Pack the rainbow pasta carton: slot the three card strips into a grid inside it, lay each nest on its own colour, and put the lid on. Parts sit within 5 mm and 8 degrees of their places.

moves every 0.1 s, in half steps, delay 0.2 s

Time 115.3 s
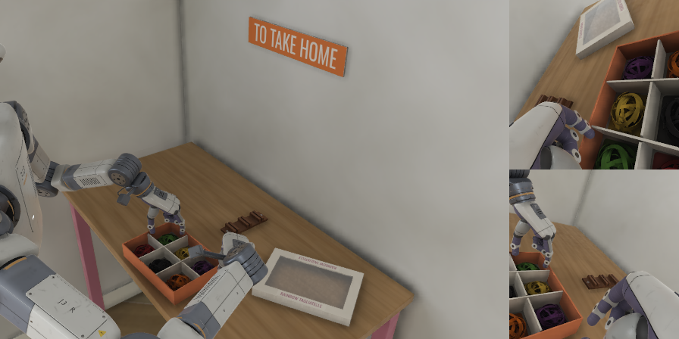C531 R486694465472591532509469595006t515532625i515562625m507543574r490540566l478539559e462650354 L443711518501600503400501502048t515496624i515411626m506456568r490459561l478460555e347690548

Lm500500502r500500502l501500501
Lr500500502l500500501
Lm500500501l500500501
hold
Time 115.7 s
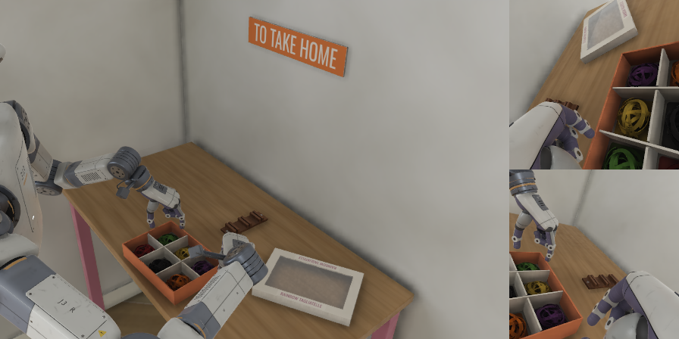C531 R486694465472591532509469595006t515532625i515562625m507543574r490540566l478539559e462650354 L443707518501600503400500502048t515496624i515411626m506456573r490460565l479461558e349690549

B501498502
B503492509
L500500500 B507482521
B510471533
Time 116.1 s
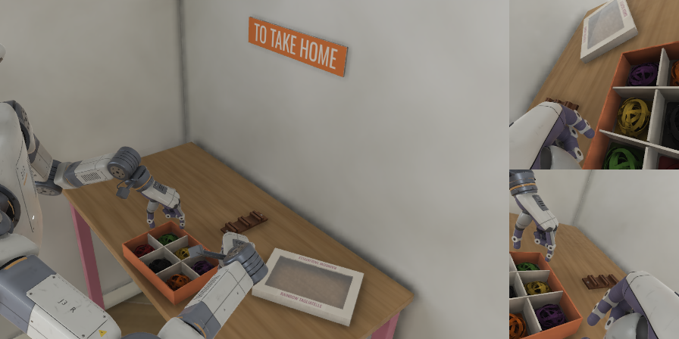C531 R486694465472591532509469595006t515532625i515562625m507543574r490540566l478539559e463650354 L443707518501600503400500502048t515496624i515411626m506456574r490460566l478461559e349690549

B513461544
B515452553
B516444562
B514438567
